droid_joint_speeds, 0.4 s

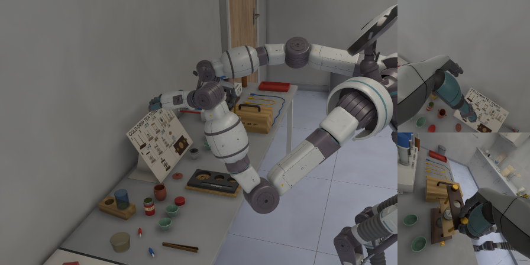R joints 132 -18 -114 41 103 -115 152, 798 183 275, 0 0 -100, -19 -98 0, 18, tips 20 39 153, 34 75 154, 9 79 155. L joints 55 48 42 112 50 -94 67, 618 671 518, 76 -44 -49, -50 -86 -1, 119, tips 21 14 152, 30 -130 154, 6 -130 154. Torso joints 417. Base. Camera -613 1602 1189, 67 -58 -47, -68 -72 -8

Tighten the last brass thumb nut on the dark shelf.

[0.03, 0.04, 0.03, 0.11, -0.05, 0.03, -0.06, 0.84, -0.004, -0.033, 0.008, 0.004, 0.011, 0.004, 0.001, 0.019, 0.006, 0.01, 0.01, 0.00, 0.00, 0.00, 0.00, 0.00, 0.00, 0.000, 0.000, 0.000, 0.000, 0.000, 0.000, 0.000, 0.000, 0.000, -0.004, 0.000, 0.000, 0.000]
